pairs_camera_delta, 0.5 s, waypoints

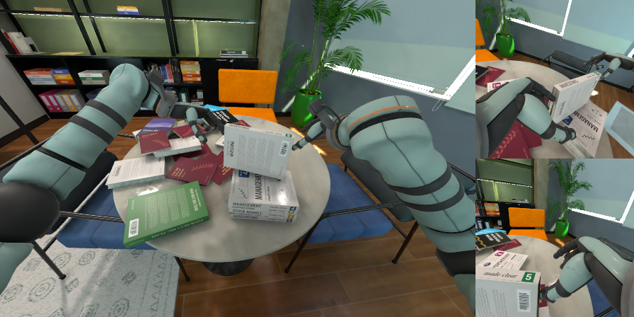R 157 -55 421, -49 28 82, 58 -60 55, 39, tips 5 5 104, 13 76 106, 5 37 63. L -59 -60 419, 60 80 -7, -57 37 -73, 40, tips 13 -3 104, 11 -74 105, 5 -37 62. Base. Head -4 15. Camera 1159, 3 -79 -62

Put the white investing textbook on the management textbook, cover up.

R: position x=+21 y=-12 z=+12 rotation rx=+0.5 ry=-9.8 rz=-6.9 grip=+5 thumb thumb_x=+23 thumb_y=-5 thumb_z=+0 middle middle_x=+0 middle_y=+0 middle_z=+0 | L: position x=+31 y=+18 z=-26 rotation rx=+0.5 ry=-9.0 rz=-7.6 grip=+2 thumb thumb_x=+1 thumb_y=+0 thumb_z=+0 index index_x=+6 index_y=-5 index_z=+0 middle middle_x=+0 middle_y=+0 middle_z=+0 | base forward=+0 left=+0 turn_left=+0.0 | head pan=+0.1 tilt=+0.1
